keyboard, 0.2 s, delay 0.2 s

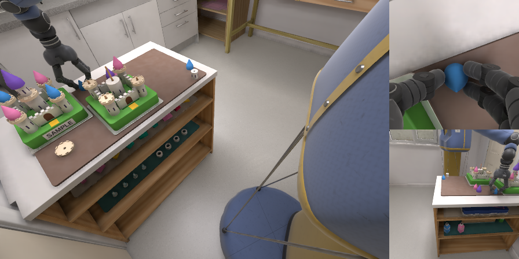R -552 468 653, 0 100 0, 92 0 39, 23, tips 0 -23 177, 15 21 178, -15 23 178. Camera 1305, -5 79 61, 100 6 0

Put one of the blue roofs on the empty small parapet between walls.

> d2 r28 s2 q1 x16
